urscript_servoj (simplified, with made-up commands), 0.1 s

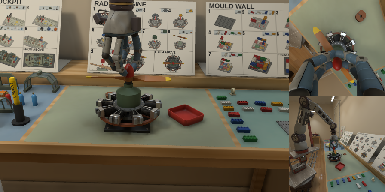R joints -28 22 114 0 44 5, 719 225 158, 0 0 -100, 93 38 0, 0, tips 18 -7 141, 18 3 138, -18 20 146, -18 -18 145. Torso joints 393. Base. Camera 390 -319 355, 55 74 -40, 81 -59 2
servoj([-0.4817, 0.3811, 1.9914, 0.0004, 0.7682, 0.0938])
rq_move(255)
set_thumb([0.018, -0.007, 0.141])
set_index([0.018, 0.003, 0.138])
set_middle([-0.018, 0.020, 0.146])
set_ring([-0.018, -0.018, 0.145])
set_torso([0.393])
set_base([0.000, 0.000, 0.0000])

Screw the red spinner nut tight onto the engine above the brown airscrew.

servoj([-0.4732, 0.3945, 1.9687, 0.0005, 0.7768, 0.5612])
set_thumb([0.018, -0.010, 0.142])
set_index([0.018, 0.006, 0.140])
set_middle([-0.018, 0.001, 0.138])
set_ring([-0.018, -0.002, 0.139])
set_base([0.000, 0.000, -0.0003])
